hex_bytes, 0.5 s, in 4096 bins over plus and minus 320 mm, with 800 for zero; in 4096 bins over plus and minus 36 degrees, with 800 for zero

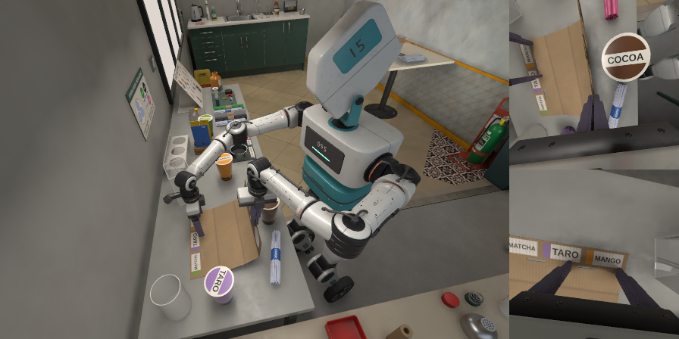R -277 848 595, 0 100 0, -22 0 98, 108. L -34 732 514, -11 99 -3, 97 11 21, 2. Base. Camera 862, -3 68 74, 100 5 0

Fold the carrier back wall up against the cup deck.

8008008008008008002257F96DC6E47087F2811FE0800800800
